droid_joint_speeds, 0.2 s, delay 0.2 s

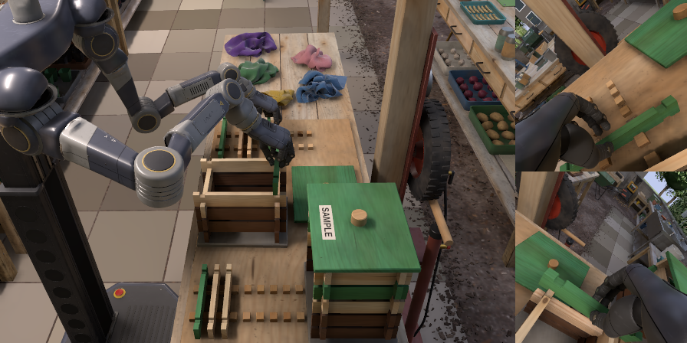R joints 18 81 -88 86 44 -77 71, 578 -24 238, 4 -1 -100, 100 0 4, 8, tips 16 35 124, 23 59 125, 6 58 126, -10 42 56, -22 42 51. L joints 39 22 -15 81 22 -65 -25, 541 375 73, 5 0 -100, -100 -2 -5, 16, tips 16 -31 125, 24 -62 126, 7 -62 126, -10 -40 66, -22 -39 59. Torso joints 721. Base. Camera 597 -1029 1025, -5 77 -63, 100 4 -3

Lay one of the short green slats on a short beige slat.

[0.06, -0.14, -0.06, -0.03, -0.07, 0.21, -0.11, 1.00, 0.000, 0.000, 0.000, 0.000, 0.000, 0.000, 0.000, 0.000, 0.000, 0.000, 0.000, 0.000, 0.000, 0.000, 0.000, 0.00, 0.00, 0.00, 0.00, 0.00, 0.00, 0.00, 0.83, 0.000, 0.000, 0.000, 0.000, 0.000, 0.000, 0.000, 0.000, 0.000, 0.000, 0.000, 0.000, 0.000, 0.000, 0.000, 0.000, 0.000, 0.000, 0.00]
